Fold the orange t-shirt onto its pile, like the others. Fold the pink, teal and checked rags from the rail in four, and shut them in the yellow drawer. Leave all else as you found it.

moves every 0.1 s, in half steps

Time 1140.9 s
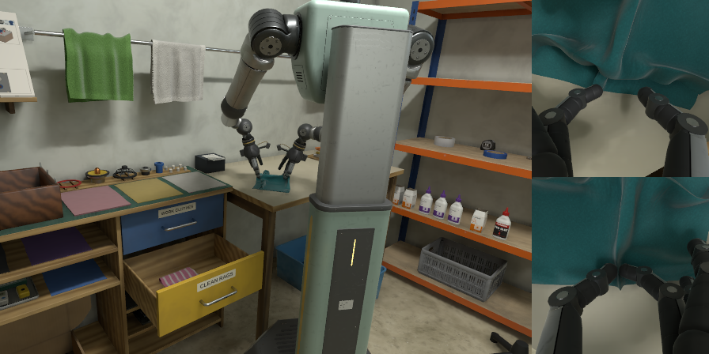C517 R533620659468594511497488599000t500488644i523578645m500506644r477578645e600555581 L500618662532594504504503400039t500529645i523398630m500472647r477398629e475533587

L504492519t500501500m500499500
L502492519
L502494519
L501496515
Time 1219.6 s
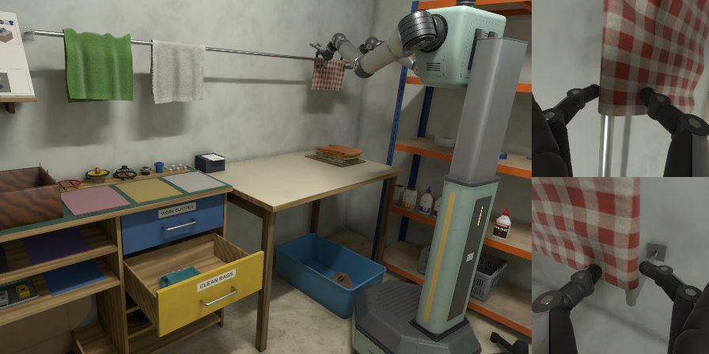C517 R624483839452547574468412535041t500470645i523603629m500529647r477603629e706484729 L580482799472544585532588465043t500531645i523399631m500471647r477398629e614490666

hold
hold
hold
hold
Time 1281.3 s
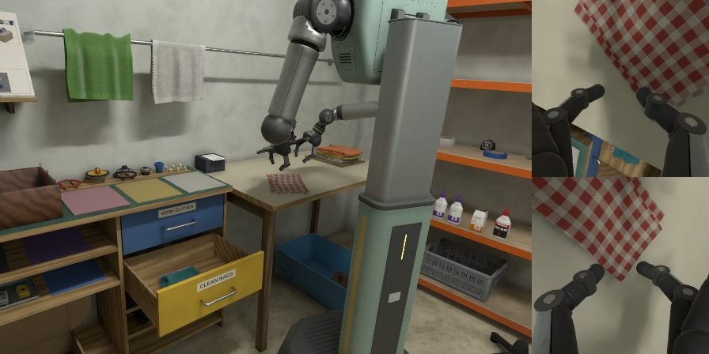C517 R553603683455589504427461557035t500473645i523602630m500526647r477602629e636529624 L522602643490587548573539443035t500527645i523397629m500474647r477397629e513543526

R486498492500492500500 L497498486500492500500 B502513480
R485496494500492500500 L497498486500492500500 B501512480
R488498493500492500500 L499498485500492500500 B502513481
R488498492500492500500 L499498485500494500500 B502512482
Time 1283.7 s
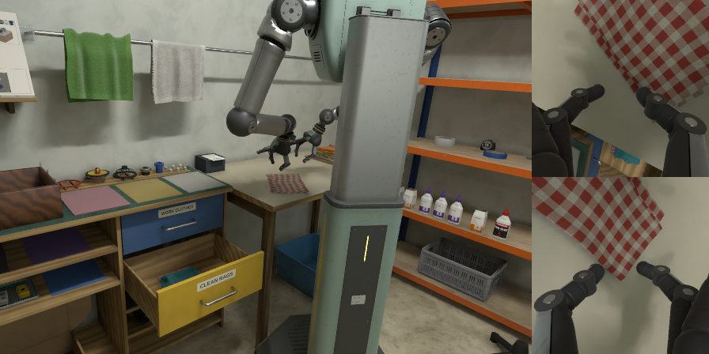C517 R553603683455589504428461557035t500473645i523602630m500526647r477602629e624523617 L522602643491588547572539443035t500527645i523397629m500474647r477397629e485540536

hold
hold
hold
R500506498e497504504 L500506498e504510503
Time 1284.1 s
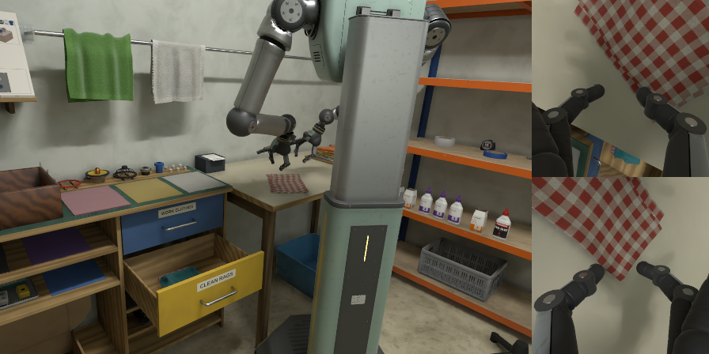C517 R553603683455589504428461557035t500473645i523602630m500526647r477602629e624523617 L522602643491588547572539443035t500527645i523397629m500474647r477397629e485540536

R500522498e497520504 L500522498e504524503
R500536498e495534503 L502538498e504538503
R500542498e495538503 L502544498e504544503
R500540498e497538504 L500540498e504542503
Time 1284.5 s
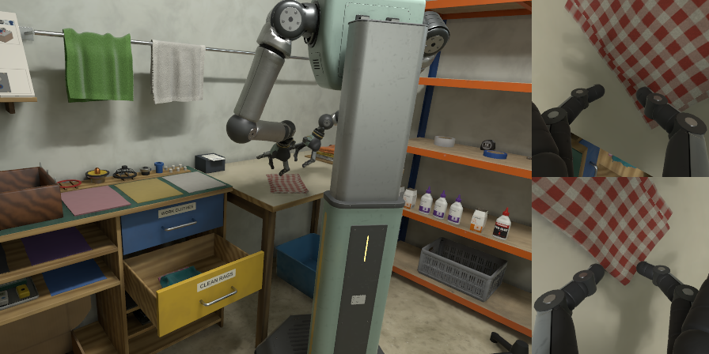C517 R553609683455589504428461557035t500473645i523602630m500526647r477602629e624529618 L522608643491588547572539443035t500527645i523397629m500474647r477397629e485547536

R502530498e500536502 L500530498e502538502
L500512498
hold
hold
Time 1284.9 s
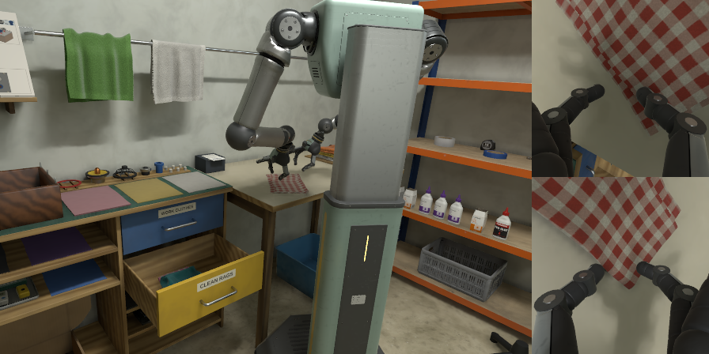C517 R553614684455589504428461557035t500473645i523602630m500526647r477602629e624534617 L522613643491588547572539443035t500527645i523397629m500474647r477397629e485552536

R501500496
hold
R501500496 L502498500
R500498490498504500500 L499498504498504500500
R501498484498510500500 L496498510498510500500
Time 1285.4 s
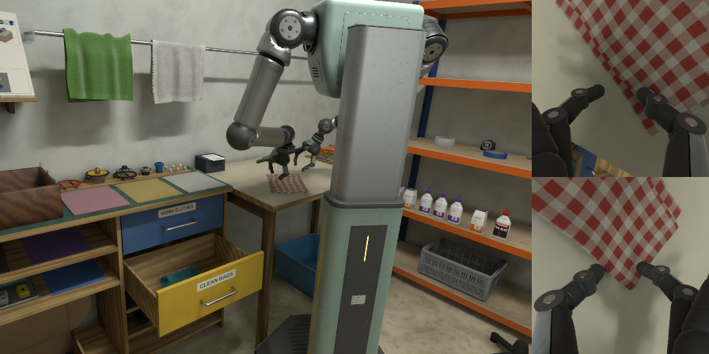C517 R553614683455589504428462558035t500473645i523602630m500526647r477602629e624535617 L522613644491588547572538442035t500527645i523397629m500474647r477397629e486552536

R500498478496514499500 L494498513496514497500
R499498471494518499500 L491498515496518497500
R497500471494518499500 L491500515494518497500
R497502471494518499500 L489500516494518497500
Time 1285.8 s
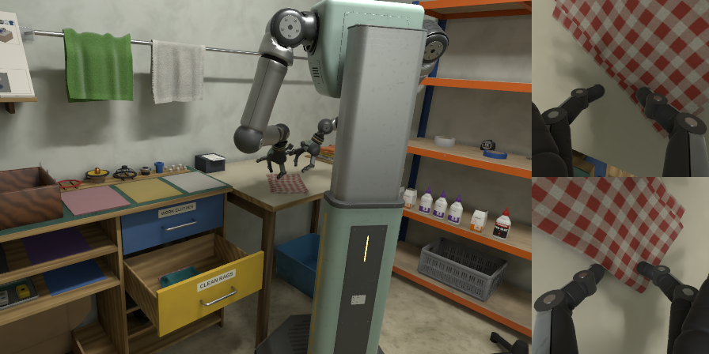C517 R552614677457590506436464568035t500473645i523602630m500526647r477602629e626540611 L520613647498589545565535432035t500527645i523397629m500474647r477397629e493554535

R498500475496518499500 L491500517496518497500
R498498475496518499500 L491498517496518497500
R498500475494518499500 L491498515494518497500
R498500477494518499500 L492500513494518497500
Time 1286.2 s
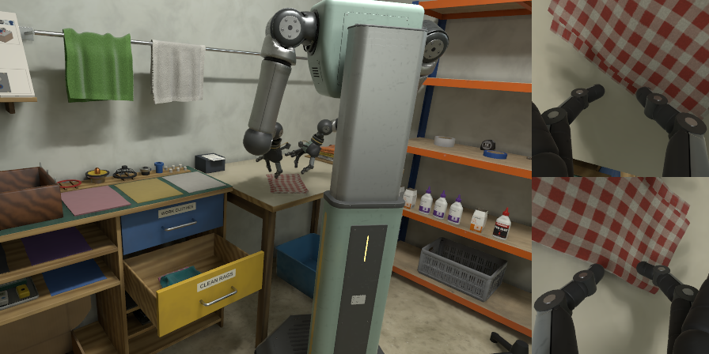C517 R551614672458590508445468577035t500473645i523602630m500526647r477602629e627544604 L518613651506591541555531423035t500527645i523397629m500474647r477397629e500556539

R498500479494518499500 L494500513496520497500
R498500479494518499500 L494498513496520497500
R498502479494518499500 L494500511494518497500
R497502481494518499500 L494500511494518497500
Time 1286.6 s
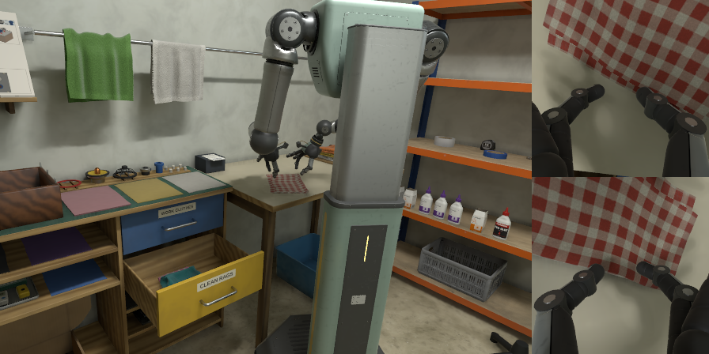C517 R551615668460591510457472586035t500473645i523602630m500526647r477602629e626547599 L516614654514592537544528415035t500527645i523397629m500474647r477397629e505556546

R499502484494516499500 L496500510494518497500
R498502486496516499500 L494500509494518497500
R498502486496518499500 L494500509496518497500
R498502486494518499500 L495502507496518497500
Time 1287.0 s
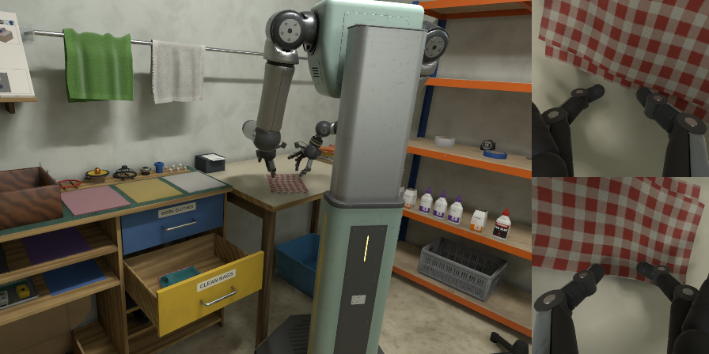C517 R550616665462592511468475592035t500473645i523602630m500526647r477602629e626549595 L515614656520593531532524408035t500527645i523397629m500474647r477397629e506555554

R500502488494518499500 L497502506494518497500
R500502490494518499500 L497500506494518497500
R499504492494518499500 L497502506494518497500
R499504492496518499500 L497502504494518497500
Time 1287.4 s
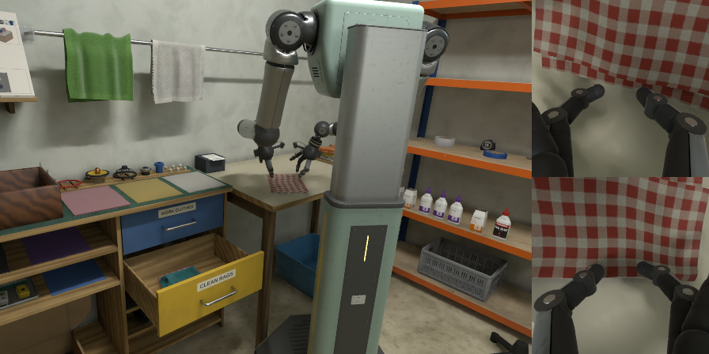C517 R550617663464593512481480596035t500473645i523602630m500526647r477602629e624551591 L515615658527593525520520404035t500527645i523397629m500474647r477397629e505553563

R501504494496518499500 L498502502494520497500
R501504496494518499500 L498502500494518497500
R500508498490514498500 L500508500492512499500
R500514498488508500500 L500512500488508500500
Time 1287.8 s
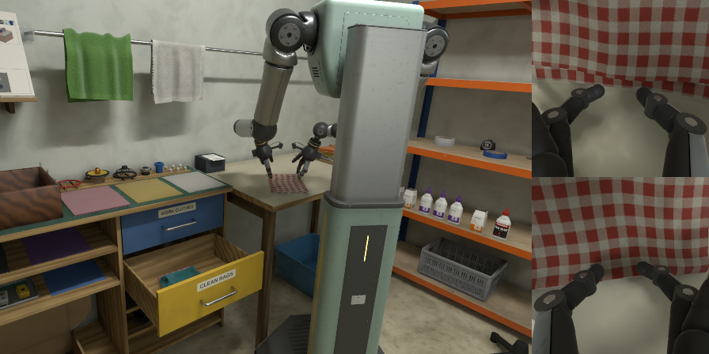C517 R550618662466593512492484598035t500473645i523602630m500526647r477602629e622551590 L514616658531593518509516402035t500527645i523397629m500474647r477397629e503550570

R500520498486502500500 L500518500486504500500
R500524500484500499500 L500522500484500499500
R500520500488500500500 L500522500486500500500
R500514498492500501500 L500516500492500499500
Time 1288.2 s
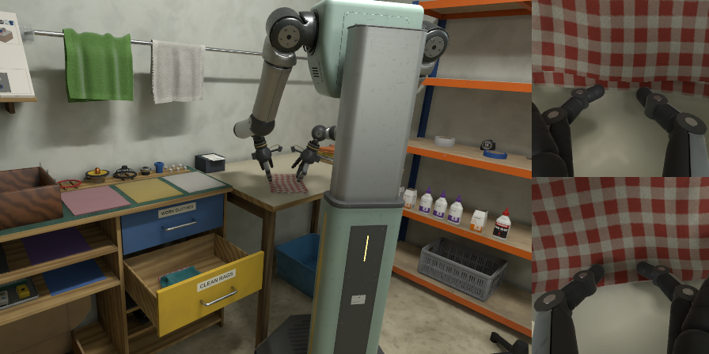C517 R550623663467594503494495600035t500473645i523602630m500526647r477602629e618548594 L514621658532595507506505400035t500527645i523397629m500474647r477397629e501546578

R501506496 L500508498496500499500
R500500498498500500500
hold
R502498498
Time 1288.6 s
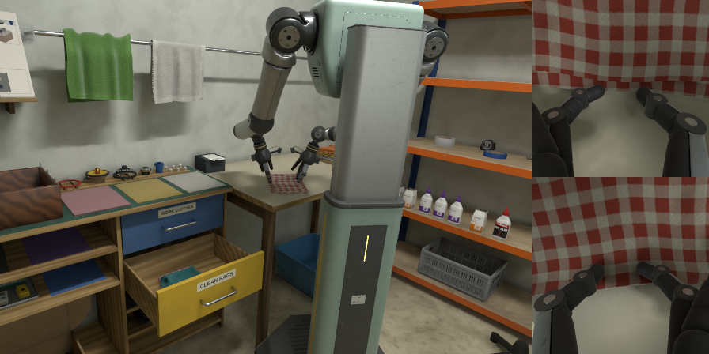C517 R550624662467595500494498600035t500473645i523602630m500526647r477602629e617548596 L514623658532595504506502400035t500527645i523397629m500474647r477397629e500545580

L502498498
hold
R502498498
R504498499 L505498497
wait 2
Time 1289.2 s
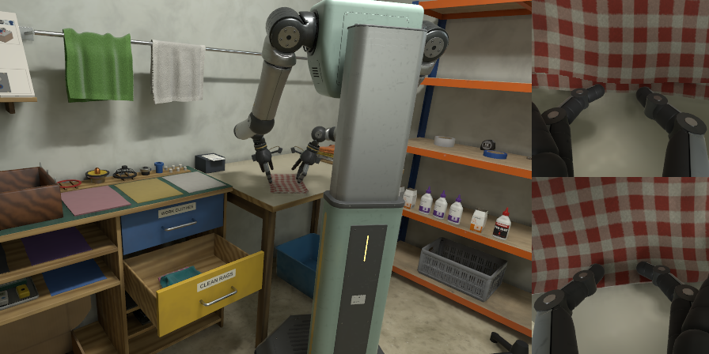C517 R550624663467595500494498600035t500473645i523602630m500526647r477602629e617548595 L515623658532595504506502400035t500527645i523397629m500474647r477397629e501545579

hold
R498502498 L500500500
R494506497498500500500 L498504500498500500500
R492508497496500499500 L498506500496500499500
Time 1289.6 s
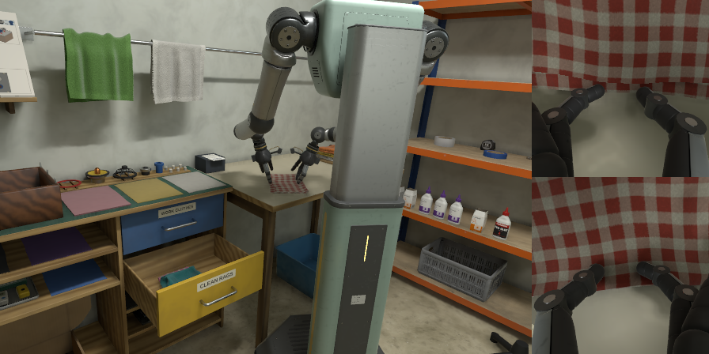C517 R549625662468595499494499600035t500473645i523602630m500526647r477602629e616547596 L514624658532595503506501400035t500527645i523397629m500474647r477397629e500545580

R494508499496500499500 L498506500496500501500
L498504498
hold
R501498496
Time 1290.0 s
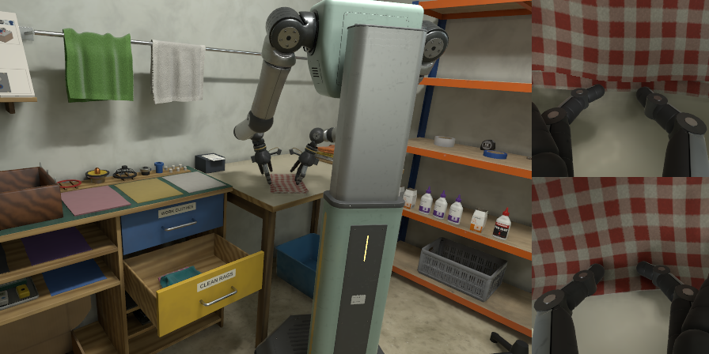C517 R549626663468595497494501600035t500473645i523602630m500526647r477602629e615546598 L514625658532595501506499400035t500527645i523397629m500474647r477397629e500544581

hold
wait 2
L502498498
R500500498 L502500498
R500502498 L504502499
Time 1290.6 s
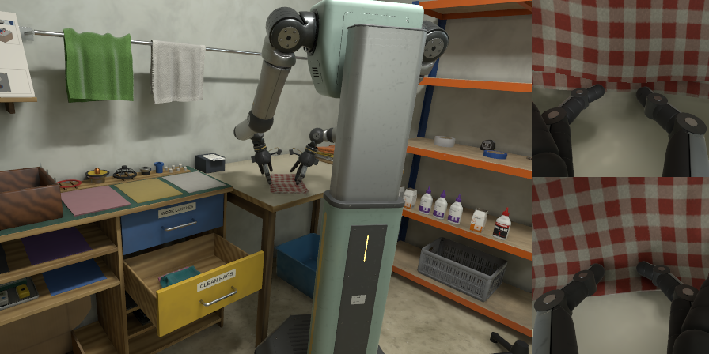C517 R548627662468595498494501600035t500473645i523602630m500526647r477602629e615546598 L514625658532595501506499400035t500527645i523397629m500474647r477397629e500544581

R500504498 L503502496
R498504498 L503502496
R498506498 L502504498
R501504496 L502504498
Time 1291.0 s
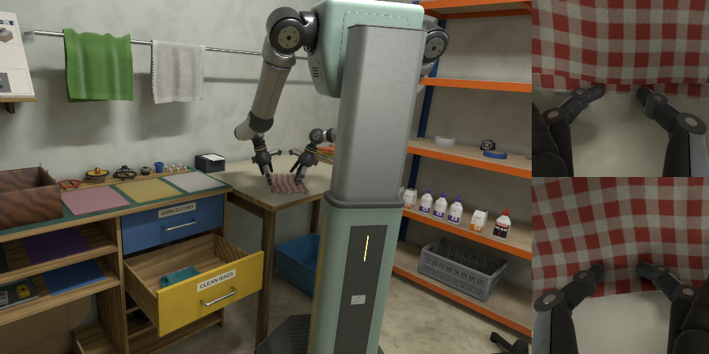C517 R548627663468595498494500600035t500472645i523602630m500525646r477602629e615546598 L514626658532595501506500400035t500527645i523397629m500475647r477397629e500544581

L502504498m500499500
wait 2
Lm500498500
Rm500501500 L503502496
R500504498
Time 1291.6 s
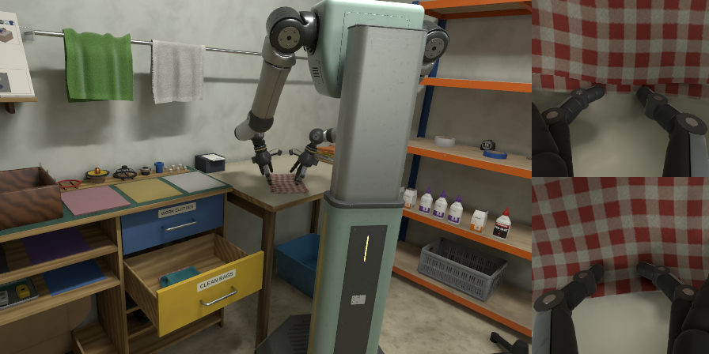C517 R548627662468595498494500600035t500473645i523602630m500525646r477602629e615546598 L514626658532595501506499400035t500527645i523397629m500475646r477397629e500544581

Lm500498501
hold
Lm500498501
Rm500502501
R503504496t500499499
R505504497 Lm500497501
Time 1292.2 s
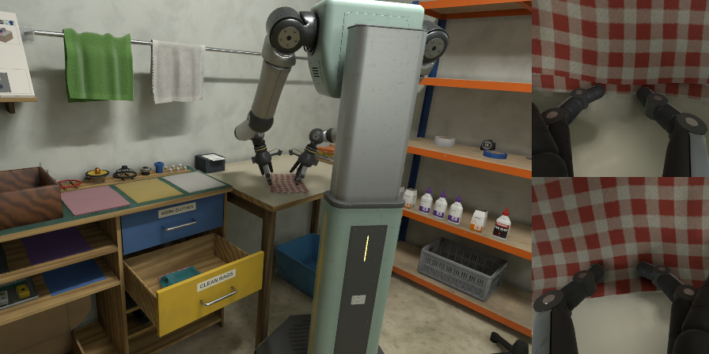C517 R548627663468595498494500600035t500472645i523602630m500526646r477602629e615546598 L514626658532595501506499400035t500527645i523397629m500475646r477397629e500544581

R507504497
R509504497
R509504497t500502500m500496500r500499501
R509504497498500500500t500507499i500498502m500489497r500496503 Lt500501500
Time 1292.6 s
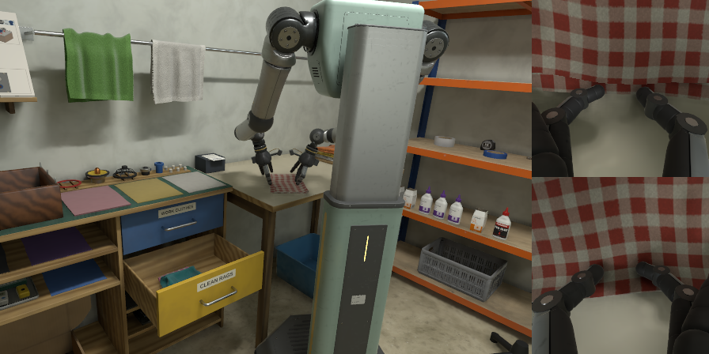C517 R549627663468595498494500600034t500472644i523602630m500524646r477602629e615546598 L514626658532595501506499400035t500527645i523397629m500475646r477397629e500544581

R511506498t500512497i500495505m500482494r500494505 L500500498
Ri500492507m500485496r500494505 Lm500497502
R508504499t500507499m500494499r500494505 L502502498
Rt500503501i500494505m500501502r500494505
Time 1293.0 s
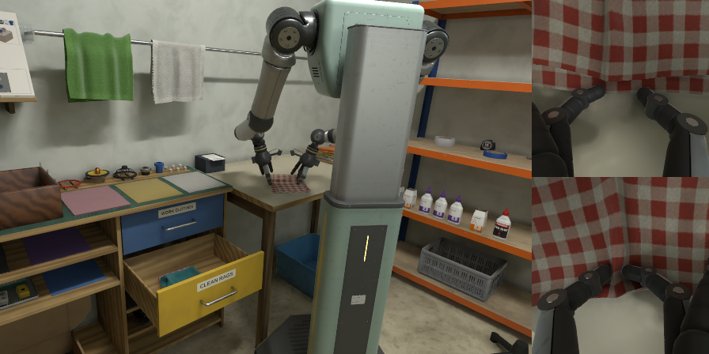C517 R550628663468595497494501600010t500481642i523594636m500510642r477595635e616546598 L514626659532595502506500400035t500528645i523397629m500475647r477397629e500544581

Rt500500502i500495504m500504503r500493504 Lm500496501
Ri500499501m500504503r500493504 Lm500495501
Ri500502498m500504502r500495503 L503502496498500500500t500499500
Ri500504497r500499501
R503506496i500505496r500502499
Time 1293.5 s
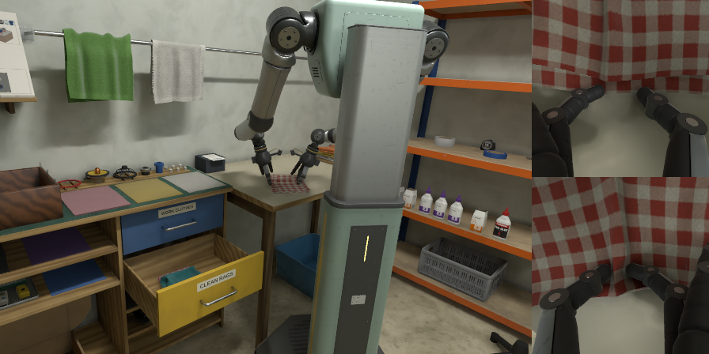C517 R550628663468595497494501600015t500481644i523592638m500514645r477591638e616546598 L514626659532595501506499400036t500528645i523397629m500475647r477397629e500544581

Ri500507495m500502501r500503498 L502498498500498500500m500495501
Rt500499501i500506495r500504497 L503496496500496500500
Ri500505496m500502501r500505497 L503494496498494500500
Ri500504497r500504497 L502494498498492498500
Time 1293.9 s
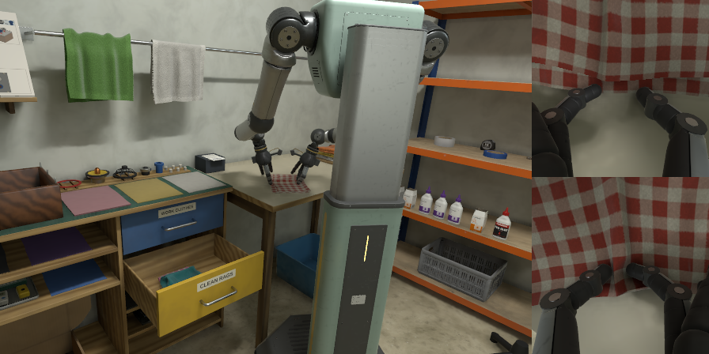C517 R550628663468595497494501600015t500481644i523598633m500514645r477596635e616546598 L515625658532595502509499400039t500527645i523397629m500471647r477397629e500545580

Ri500501499m500503501r500503498 L504494499500494498500m500502500
Ri500501499r500503498 L506496499500496500500m500504499
L506498499
Ri500503497 L508498501
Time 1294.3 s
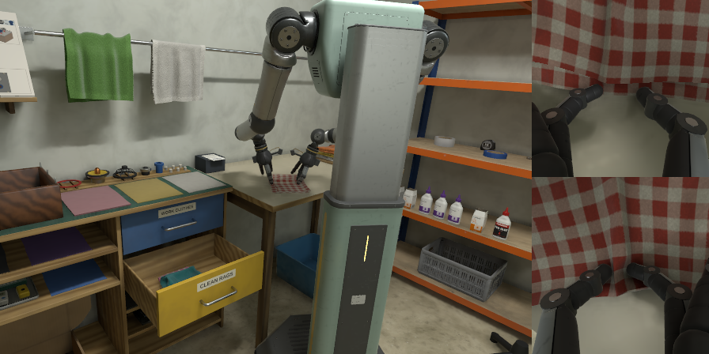C517 R550628663468595497494501600015t500481644i523598634m500514645r477598633e616546598 L515625658533594503512499401037t500527645i523397629m500473647r477397629e501545580

Rr500501499
L504500499
L502500498
hold
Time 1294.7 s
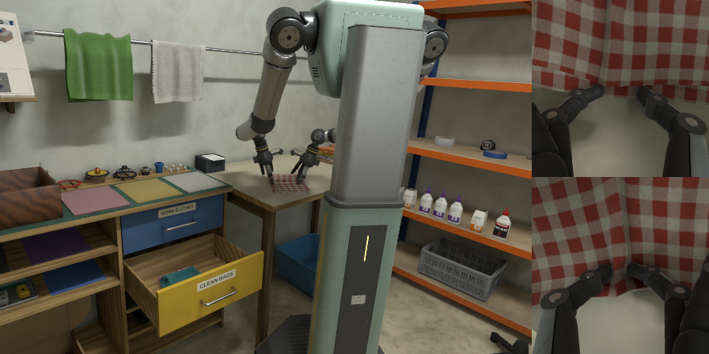C517 R550628663468595497494501600016t500481644i523596634m500515645r477600631e616546598 L516625659533595503512499401036t500527645i523397629m500474647r477397629e502545580

hold
Ri500505496
L502500500
hold
hold
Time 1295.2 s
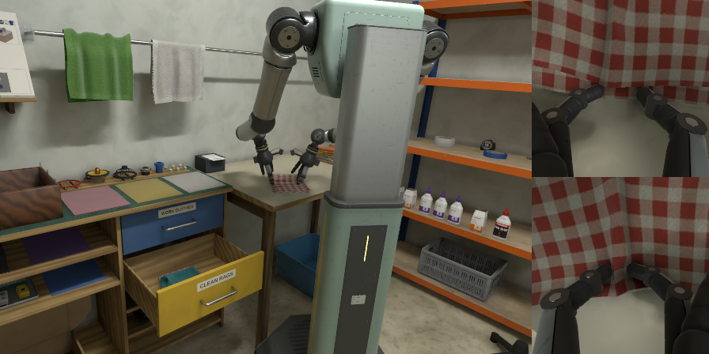C517 R550628663468595497494501600016t500481644i523600632m500515645r477600631e616546598 L516625659533595503512499401036t500527645i523397629m500474647r477397629e502545580

hold
L502500498
L502502498
L502506498
L502506498
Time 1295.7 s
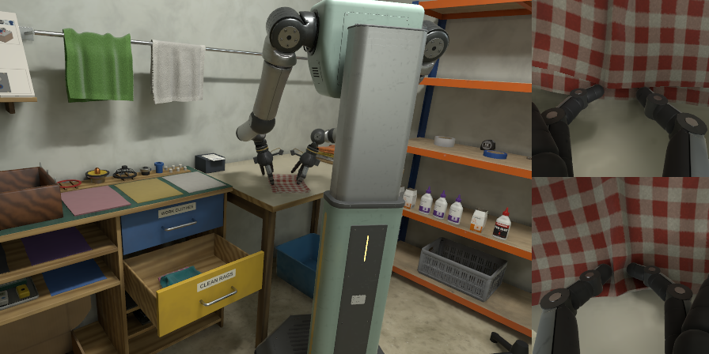C517 R550628663468595497494501600016t500481644i523601631m500515645r477600631e616546598 L517626659533594503512499401035t500527645i523397629m500474646r477397629e501545580

L504506499
hold
Lm500499501
hold
L503504496
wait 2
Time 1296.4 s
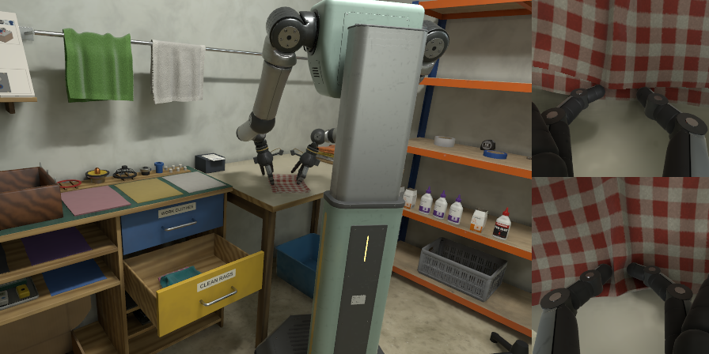C517 R550628663468595497494501600016t500482644i523601631m500515645r477600631e616546598 L517626659532595503512499401035t500528645i523397629m500475646r477397629e501545580

Lm500498501
hold
Lm500498502
hold
Lm500497502
hold
hold
L503506496500502500500
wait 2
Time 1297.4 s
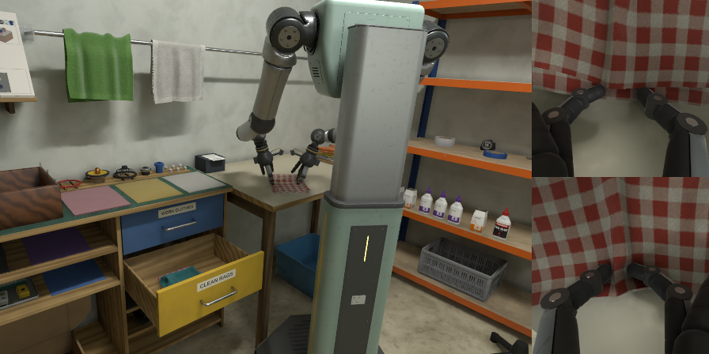C517 R550628663468595497494501600016t500482644i523601631m500515645r477600631e616546598 L517626659532595504512500401034t500527645i523397629m500476647r477397629e501545580

Lt500499500m500501500
L503504496t500493498i500502501m500510497r500503502
Lt500487496i500505504m500519493r500506505
L503504496t500482494i500506505m500525490r500506505
Lt500484495i500506505m500519492r500506505
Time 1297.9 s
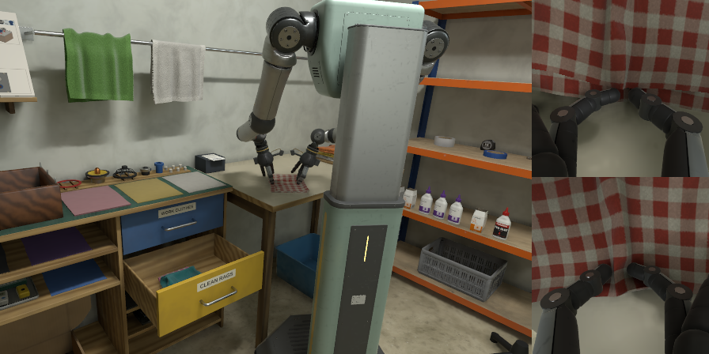C517 R550628663468595497494501600016t500481644i523601631m500515645r477600631e616546598 L517626659533595503512499401008t500518642i523401632m500492641r477402633e501545580

Lt500489497i500506505m500511497r500506505
L500502498t500497501i500507505m500499503r500507505
L502504498t500504503i500507505m500491506r500507504
L502506498t500504503i500503502m500491505r500503502
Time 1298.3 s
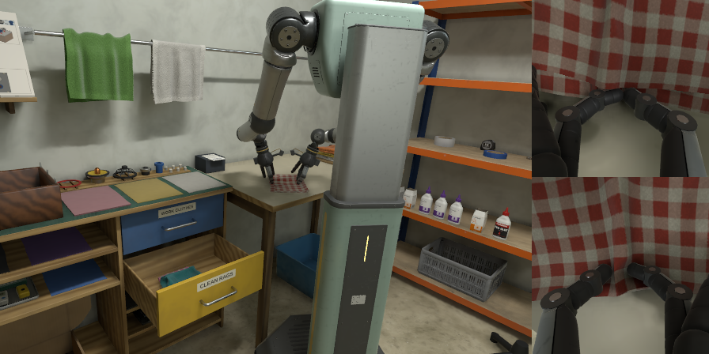C517 R550627663468595497494501600016t500482644i523601631m500515645r477600631e616546598 L517626659532595503511500401001t500512641i523410639m500494643r477410638e501545580

L504506499498500500500t500505503i500496497m500491504r500496497
Lt500505503i500490493m500493503
L503506496t500505503i500490492m500493503r500495497
Lt500506503i500491493m500492503r500491493
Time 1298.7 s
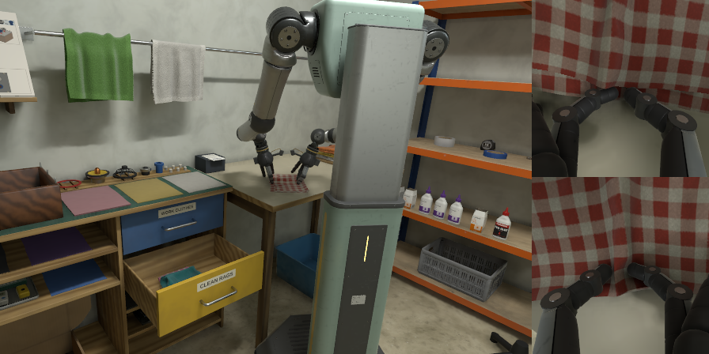C517 R550627663468595497494501600016t500482644i523601631m500515645r477600631e616546598 L517626659532595503511499401006t500513642i523401633m500490644r477404635e501545581

R503506496 Lt500507504m500491503r500492494
L503506494m500490503
Lt500508504
Lt500509504m500491503
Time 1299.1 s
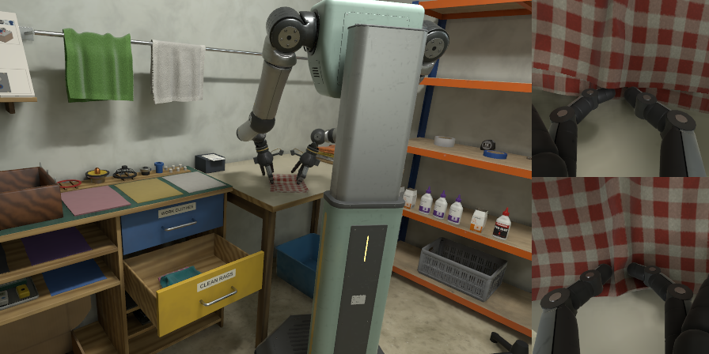C517 R550627663468595497494501600016t500482644i523601631m500515645r477600631e616546598 L517626659532595503511499401010t500513643i523398629m500486645r477398630e501545581

Lt500510504m500491503
Lt500511504
Lt500511504m500491503
Rm500501501 Lt500512504m500491503
Rt500504499i500499500m500494498r500499501 Lm500492503
R503506496498500500500t500509497i500497503m500485495r500495504 Lt500512503
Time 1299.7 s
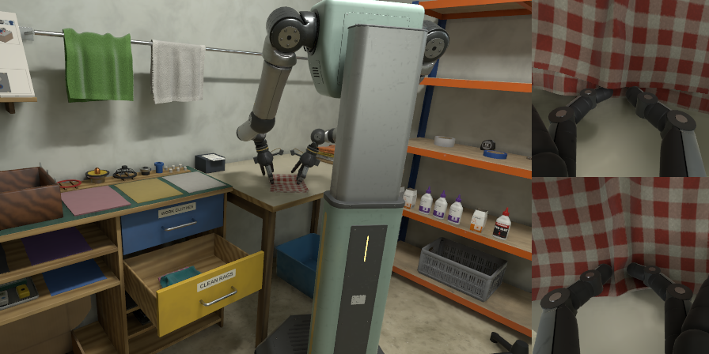C517 R550627663468595497494501600015t500482644i523601631m500514645r477600632e616546598 L517626660532595503511499401014t500516645i523398629m500484646r477399630e501545581

Rt500515494i500494505m500478490r500494505 Lt500512503
Rt500514495i500494505r500494505 Lt500512503
R502504500t500512496i500494505m500486493r500493505 L503510492
Ri500493505
